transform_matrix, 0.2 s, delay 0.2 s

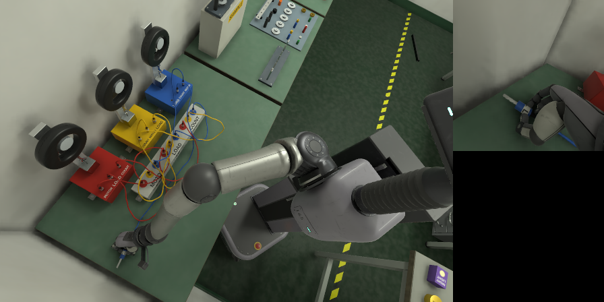R 640 -180 4, 36 35 -87, 70 -71 0, 4, tips 14 26 90, 15 49 91, 5 37 55, -9 34 50. Base. Camera 428 -128 891, -31 -24 -92, -86 48 17
matrix: 0.618 0.701 0.356 0.640 0.607 -0.713 0.351 -0.180 0.500 -0.001 -0.866 0.004; gripper: 0.004; thumb: 0.014 0.026 0.090; index: 0.015 0.049 0.091; middle: 0.005 0.037 0.055; ring: -0.009 0.034 0.050
base: 0.000 0.000 0.000

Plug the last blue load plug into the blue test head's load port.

matrix: 0.600 0.752 0.274 0.625 0.721 -0.656 0.221 -0.200 0.346 0.065 -0.936 0.084; gripper: 0.000; thumb: 0.015 0.030 0.088; index: 0.015 0.046 0.090; ring: -0.009 0.035 0.048
